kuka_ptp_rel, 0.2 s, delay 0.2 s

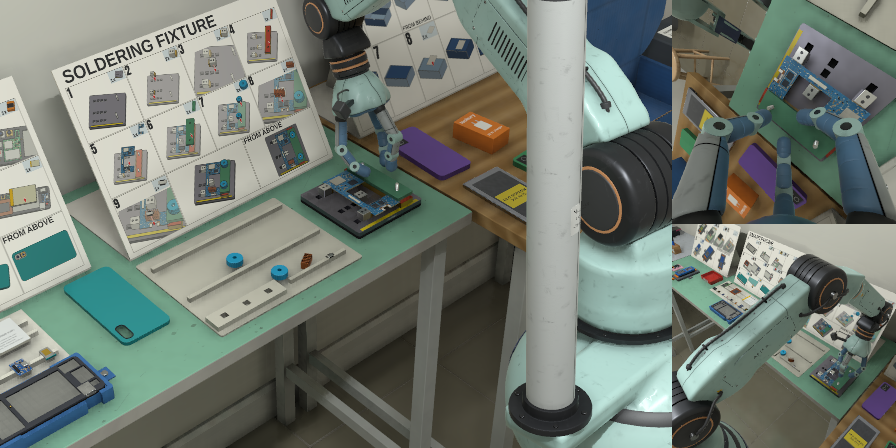R joints 9 51 72 -3 75 -9, 483 -101 865, -44 0 -90, 90 2 -44, 34, tips 0 -25 147, 22 12 147, -22 12 147. Torso joints 280. Base. Camera -574 972 1841, 59 -55 -59, -68 -74 1

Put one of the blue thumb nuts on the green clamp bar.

PTP_REL {A1 -5.74, A2 -3.74, A3 6.41, A4 -1.14, A5 -8.01, A6 -3.08}
GRIP(28.1)
SET_thumb({thumb_x 0.0, thumb_y 3.0, thumb_z -0.7})
SET_index({index_x -3.6, index_y -2.0, index_z -1.0})
SET_middle({middle_x 2.5, middle_y -2.0, middle_z -1.0})
